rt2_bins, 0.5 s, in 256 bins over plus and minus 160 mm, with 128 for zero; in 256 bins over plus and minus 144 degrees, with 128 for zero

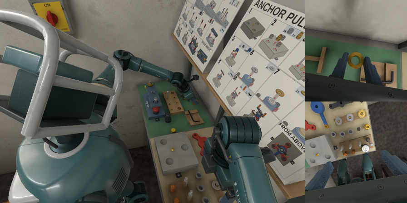R 383 -97 1122, 0 0 -100, 0 -100 0, 110. L 549 441 887, 57 -1 -82, -2 -100 0, 35. Base. Camera 202 -268 1605, 9 72 -69, 99 -16 -3

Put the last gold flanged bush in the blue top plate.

0 128 128 128 128 128 128 0 51 129 172 128 128 120 201 128 128 128
